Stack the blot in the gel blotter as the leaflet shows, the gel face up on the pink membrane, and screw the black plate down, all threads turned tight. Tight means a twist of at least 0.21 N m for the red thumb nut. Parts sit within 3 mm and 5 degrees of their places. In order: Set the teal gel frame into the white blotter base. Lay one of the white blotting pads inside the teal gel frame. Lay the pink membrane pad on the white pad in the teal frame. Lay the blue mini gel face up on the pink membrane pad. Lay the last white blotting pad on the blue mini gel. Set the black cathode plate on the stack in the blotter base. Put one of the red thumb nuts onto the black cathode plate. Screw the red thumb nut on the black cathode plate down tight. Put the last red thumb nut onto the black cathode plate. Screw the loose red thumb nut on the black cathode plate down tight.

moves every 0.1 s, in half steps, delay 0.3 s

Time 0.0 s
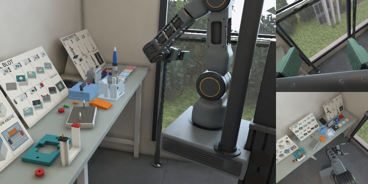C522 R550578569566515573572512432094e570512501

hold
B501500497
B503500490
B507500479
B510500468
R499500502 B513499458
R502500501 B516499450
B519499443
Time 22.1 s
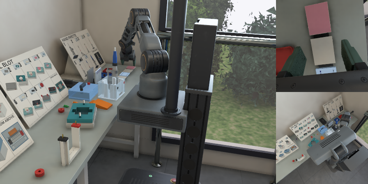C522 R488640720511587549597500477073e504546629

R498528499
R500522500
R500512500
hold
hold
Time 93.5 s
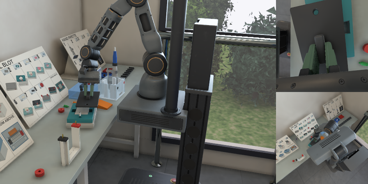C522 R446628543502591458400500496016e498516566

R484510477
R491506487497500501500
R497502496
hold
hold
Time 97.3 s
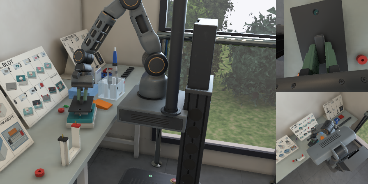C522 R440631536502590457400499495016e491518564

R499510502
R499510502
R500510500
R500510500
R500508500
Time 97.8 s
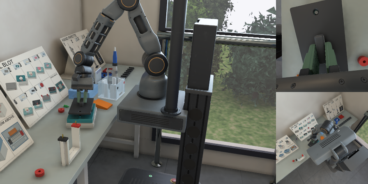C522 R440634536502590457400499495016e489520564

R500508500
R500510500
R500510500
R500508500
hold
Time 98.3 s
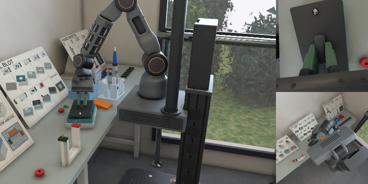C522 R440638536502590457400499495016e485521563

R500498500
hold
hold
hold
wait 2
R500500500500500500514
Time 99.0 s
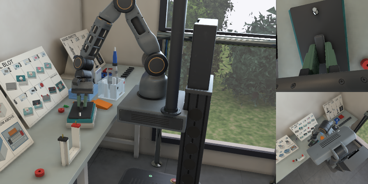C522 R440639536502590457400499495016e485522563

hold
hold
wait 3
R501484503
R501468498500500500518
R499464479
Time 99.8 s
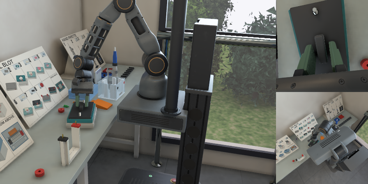C522 R440639536502590457400499495030e485522563

R496466454
R491468427502498501500
R486470409502494501500
R479474399505492504500
R473480399508490506500
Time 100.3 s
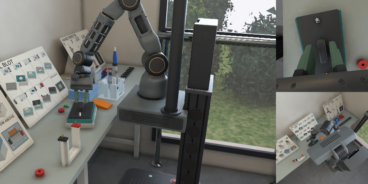C522 R439632531502590457400499495035e490519562

R468482400513488510500
R463486401516488512500
R461490401518488513500
R461496401517486510500
R460500403513486506500
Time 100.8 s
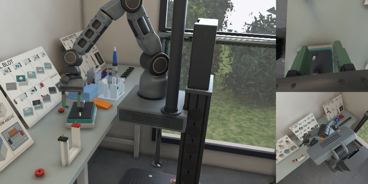C522 R433626505500593464401495487048e489521551

R461504401506484501500
R463510401496482494500
R467516398488482488500
R474522397485482486500
R483530397483482485500
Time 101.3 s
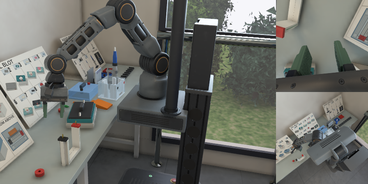C522 R423625478498597477404491473048e481532535

R495536398483484485500
R508540400485486489500
R521542408490488493500
R531540422494492495500
R528534445495496497500
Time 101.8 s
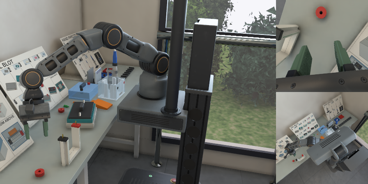C522 R418633448516593466410500457048e469560518

R521526466
R509512486
hold
hold
hold
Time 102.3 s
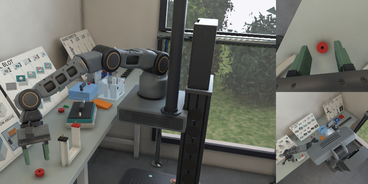C522 R424641432520591463412500452048e469574511

R500500500
R500502500
R502516501
R503530504
R503540504
R501538503500500500473
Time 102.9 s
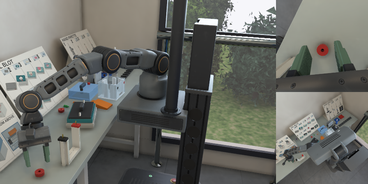C522 R424642432520591463412500452048e470574511

R502534501
R502524501
R500512500
hold
hold
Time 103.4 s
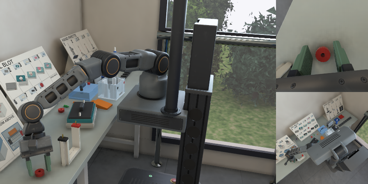C522 R425652432520591463412500452040e469578511

hold
R500486500
R498470504500500500490
R487458518
R472454535
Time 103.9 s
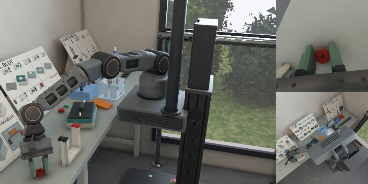C522 R425653432520591463412500452029e469579511

R465450559500506500500
R468448580501512498500
R483450592502518496500
R496454598503522495500
R511458598505526494500
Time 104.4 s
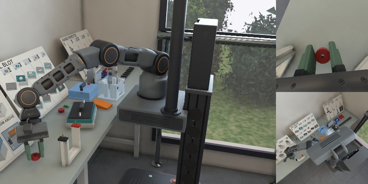C522 R419641442519590462411500455029e468569515

R519462600505528494500
R526468599504528495500
R531472597504530497500
R536476597502532501500
R539480596500532504500
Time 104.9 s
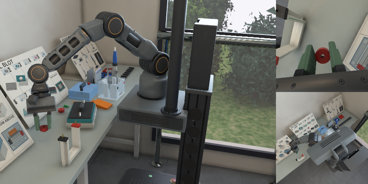C522 R420629468514591460403505477029e472543530

R543486596499532506500
R545490597499530506500
R545498597500526504500
R543508596499522502500
R541520590499516502500
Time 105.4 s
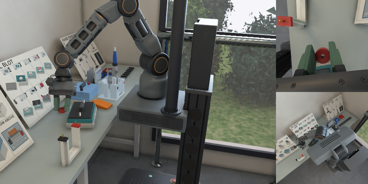C522 R430623494499591458400502506029e486524546

R536528579502508501500
R522534552
R509534527
R502522510
R501506503
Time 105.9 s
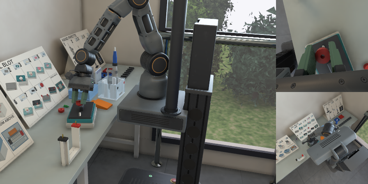C522 R441627518491591458402500521029e497517558

hold
hold
hold
R498502495
R498504490
R496504489
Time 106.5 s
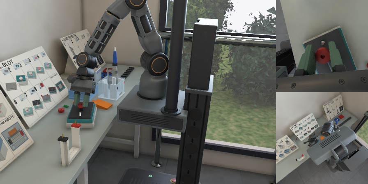C522 R442631520491591459402500521029e495517558

R498502490
R498504490
R496504489
R495504491499500497500
R498508495
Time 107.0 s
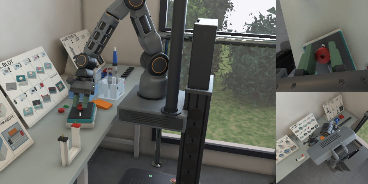C522 R441632518491591459402500521029e494518557

R499510497
R499510497
R499510497
R501512498
R500512500
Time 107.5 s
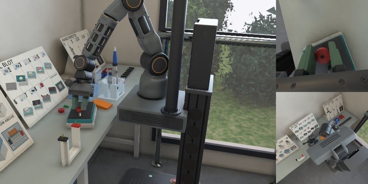C522 R440634516492591459402501521029e491519555

R500510500501500498500
R500510500
R500512500
R500512500
R500500500
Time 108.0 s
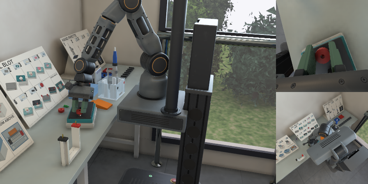C522 R440637516493591459402502521029e488521554

hold
hold
hold
hold
hold
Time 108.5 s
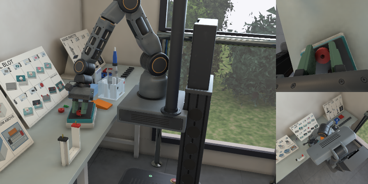C522 R440638516493591459402502521029e488521554

R500500500500500500513
hold
hold
hold
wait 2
R500484500500500500504
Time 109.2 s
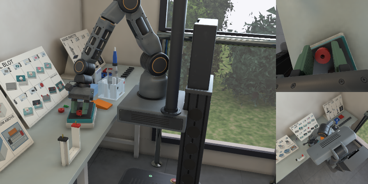C522 R440638516493591459402502521042e488521554

R500470500501496503500
R500476500503480508500
R497490501506462516500
R496496500509448522500
R497498501510440525500
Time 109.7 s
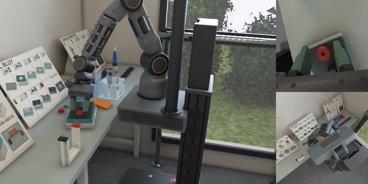C522 R440634516493591459402500518046e491520555

R499498502511436523500
R499498502509436522500
R500498500509436522500
R499498502509436522500
R497498501508436521500
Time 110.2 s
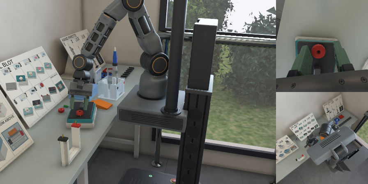C522 R440633516494593463408481465046e492519555

R497498501508436521500
R500498500508434520500
R502496501508434520500
R500498500507434519500
R500498500507434519500
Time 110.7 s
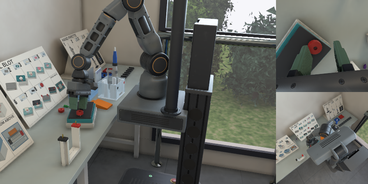C522 R439632516497595468457470415046e492519554

R499498502507434519500
R501498503507434517500
R502498501506436516500
R500498500506434516500
R500496500506434516500
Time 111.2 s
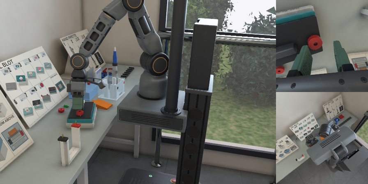C522 R440631516499596472520473406046e492519554

R502498501506434516500
R502498501506434516500
R502498501506432516500
R502500501507434514500
R504500502507434514500
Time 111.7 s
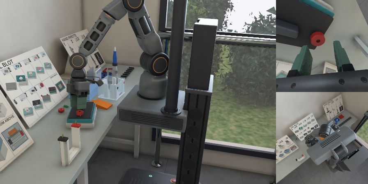C522 R440631516501597477575484436046e492519553

R504500502507434514500
R501500503507432512500
R501502503506432512500
R502502501506432512500
R502502501507432512500
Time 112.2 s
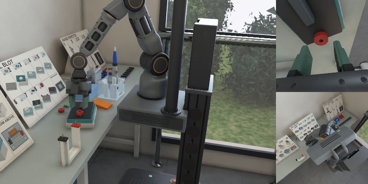C522 R441631517501598482599497487046e492519552

R502502501508434511500
R501502503506432510500
R501502503507432508500
R500502500507432508500
R500504500507432508500
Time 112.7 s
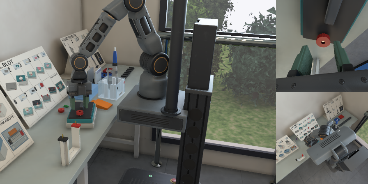C522 R441631517500599488587506549046e492519551

R499504502506432505500
R501502503507434503500
R499502502507432503500
R500504500507432503500
R500504500505434503500
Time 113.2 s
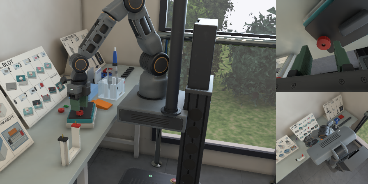C522 R441632517500600494540506592046e492520550

R501502503506440501500
R501504503504456500500
R500506500502472501500
R500504500500486500500
hold
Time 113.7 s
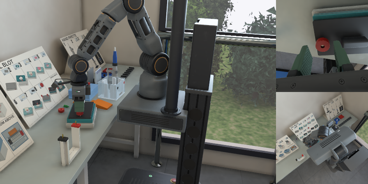C522 R441633518500600500481500598046e491521549

hold
hold
R498510499
R497522501502502501475
R497526501
R500524500
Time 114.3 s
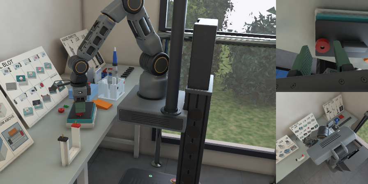C522 R441634518500600500472500596046e491521548

R500514500
hold
hold
hold
hold
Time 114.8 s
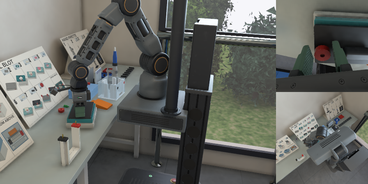C522 R441639518500600501473499596037e487523546

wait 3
R500500500500504500500
R500500500498522499500
R500500500497546501500
R500500500497576501500
R500500500498598499500
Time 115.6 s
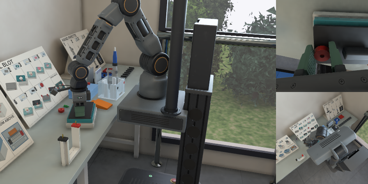C522 R441639518500600500479500598029e487523546

R501500498498608499500
R501500498497610501500
R499500497497610501500
R499500497496608500500
R499500497496610500500
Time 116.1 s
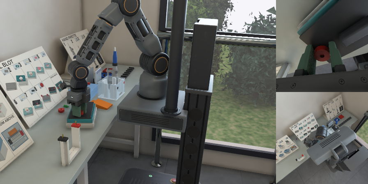C522 R441640518500600501554499584029e487523546

R499500497497610501500
R497500496497610501500
R497500496496608503500
R497500496498608504500
R497500496499610502500
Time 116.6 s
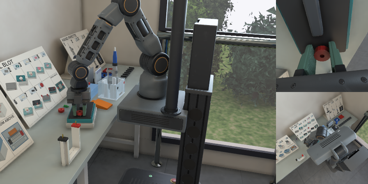C522 R441640519501600501600499498029e487523546

R495500496497610501500
R495500497497608501500
R495500497499610502500
R495500497498610504500
R495498497496610503500
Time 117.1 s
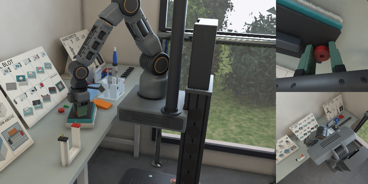C522 R441640518501600501541500409029e487523546

R495498497497610501500
R496498500497608501500
R496498500496610503500
R496498500496610503500
R496498500497608501500
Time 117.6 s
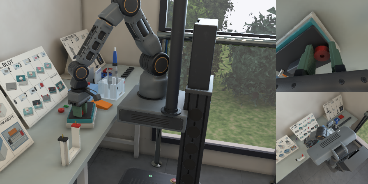C522 R441640518501600501452501412029e487523546

R496498500497610501500
R497498501499610502500
R497498501499610502500
R497498501499606502510
R497498501499586502509
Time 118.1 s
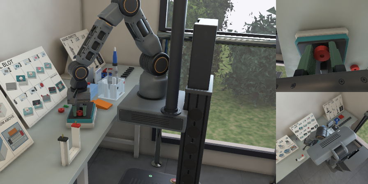C522 R441640518501600501400501495029e487523546

R497498501499564502500
R499498502499534502500
R502500501499506502500
R500500500499478502500
R500500500500452500500
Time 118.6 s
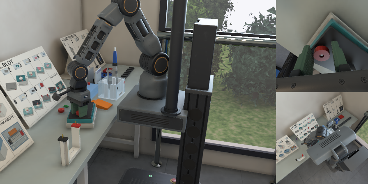C522 R440639518500600500426500568039e487523546

R500500500502424501500
R500500500502402501500
R500500500502392501500
R500500500503392499500
R500500500503392499500
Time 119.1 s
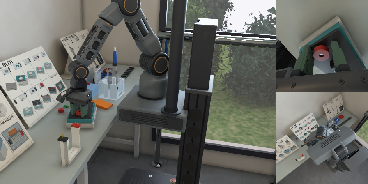C522 R441639518500600500402500521038e487523546

R500500500500390500500
R499500502500390500500
R499500502502390501500
R500500500502392501500
R501500498502390501500
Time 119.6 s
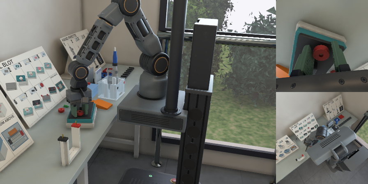C522 R441639518500600500431500427038e487523546

R500500500503390499500
R500500500503390499500
R500500500502392501500
R500500500502390501500
R500500500502392501500
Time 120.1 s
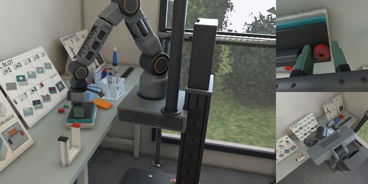C522 R441640518500600500526500404038e487523546

R500500500502392501500
R502498501503392499500
R502498501503390499500
R499500502500390500500
R499500502500390500500
